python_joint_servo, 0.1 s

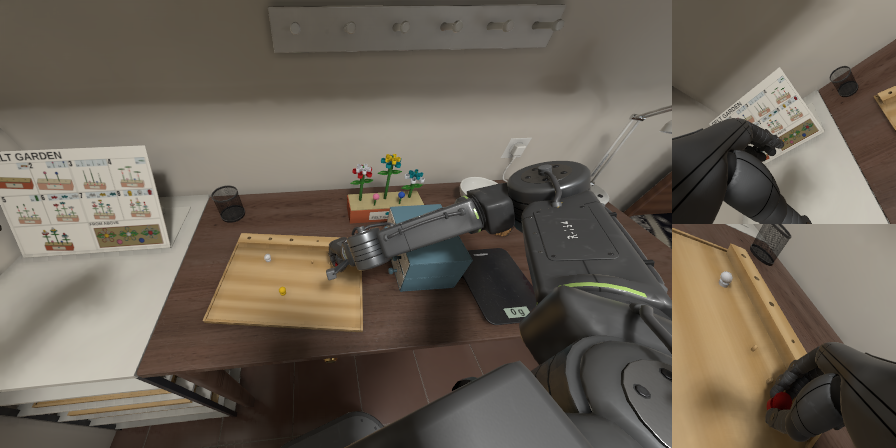R joints 86 52 -117 121 29 -58 89, 474 -168 49, 0 0 -100, 100 10 0, 9, tips 13 28 104, 20 50 105, 5 50 105, -8 34 50, -17 32 46. L joints 156 77 -134 119 88 -74 40, 459 337 353, 0 0 -100, -100 0 0, 81, tips 13 10 103, 18 -89 104, 3 -90 105, -11 -90 102, -24 -88 86. Torso joints 672. Base. Head -21 46. Camera 129 -28 593, 65 -25 -72, -35 -93 0
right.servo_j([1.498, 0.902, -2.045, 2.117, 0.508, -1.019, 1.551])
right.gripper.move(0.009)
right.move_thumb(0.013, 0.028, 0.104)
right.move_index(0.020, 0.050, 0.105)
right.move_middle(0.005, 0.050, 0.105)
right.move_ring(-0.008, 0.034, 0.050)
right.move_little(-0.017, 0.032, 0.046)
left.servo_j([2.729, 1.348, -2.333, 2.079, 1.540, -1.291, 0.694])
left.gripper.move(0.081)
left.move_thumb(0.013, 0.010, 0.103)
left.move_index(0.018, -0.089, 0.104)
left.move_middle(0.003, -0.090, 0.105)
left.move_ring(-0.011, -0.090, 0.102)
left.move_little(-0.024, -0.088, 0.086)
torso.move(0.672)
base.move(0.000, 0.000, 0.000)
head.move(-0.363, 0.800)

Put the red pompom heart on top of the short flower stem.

right.servo_j([1.645, 1.039, -2.059, 2.165, 0.656, -1.004, 1.438])
right.gripper.move(0.000)
right.move_thumb(0.014, 0.035, 0.102)
right.move_index(0.019, 0.047, 0.104)
right.move_middle(0.005, 0.047, 0.104)
right.move_ring(-0.008, 0.034, 0.049)
right.move_little(-0.016, 0.032, 0.046)
